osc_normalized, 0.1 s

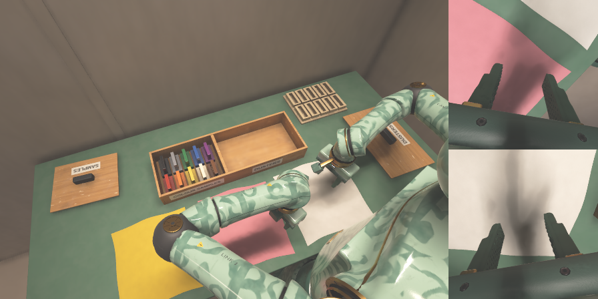R 292 -147 94, 1 0 -100, 100 1 1, 53. L 289 69 90, -1 1 -100, -100 -1 1, 52. Base. Camera 173 332 870, 45 -30 -84, -60 -80 -4

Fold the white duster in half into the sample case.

[0.000, 0.000, 0.000, 0.000, 0.000, 0.000, 0.04, 0.000, 0.000, 0.000, 0.000, 0.000, 0.000, 0.05, 0.000, -0.007, -0.077]
